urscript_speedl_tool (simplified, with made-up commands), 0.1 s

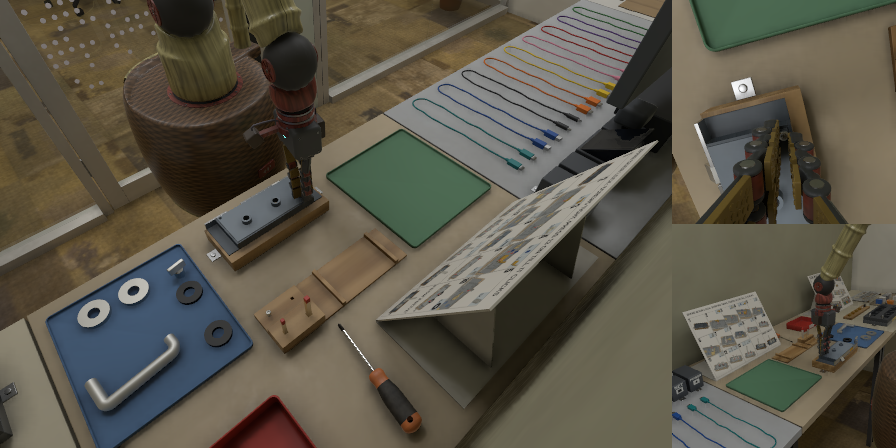R -72 591 571, 0 100 0, 49 0 -87, 7. Base. Camera 1479, -1 77 63, 100 1 0

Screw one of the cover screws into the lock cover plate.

speedl(in_tool([0.006, -0.017, 0.001, -0.02, 0.00, 2.12]), a=5)
rq_move(254)
set_base([0.000, 0.000, 0.00])
